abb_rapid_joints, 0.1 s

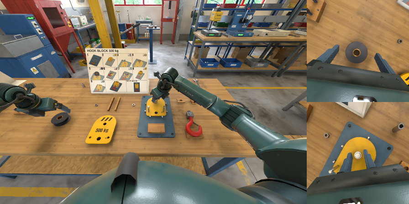R joints 54 29 -51 92 -129 85 16, 564 -122 917, 35 20 -91, 51 -86 1, 34. L joints 55 63 -53 89 -115 74 23, 552 420 927, 39 4 -92, 4 -100 -2, 108. Torso joints 404. Base. Head -11 44. Camera 110 -16 1336, 71 -14 -69, -19 -98 0
T_ROB_R: MoveAbsJ [54.1,29.0,-51.4,92.2,-128.9,84.8,15.6], vmax, fine, tool0;
T_ROB_R: g_MoveTo 33.7;
T_ROB_L: MoveAbsJ [55.1,63.2,-53.3,89.1,-115.3,73.7,23.3], vmax, fine, tool0;
T_ROB_L: g_MoveTo 108.2;
Set_torso [404.2];
Set_base [0.0,0.0,0.0];
Set_head [-11.1,43.7];

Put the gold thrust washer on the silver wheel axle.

T_ROB_R: MoveAbsJ [57.3,29.1,-50.2,93.7,-127.0,89.0,17.4], vmax, fine, tool0;
T_ROB_R: g_MoveTo 69.7;
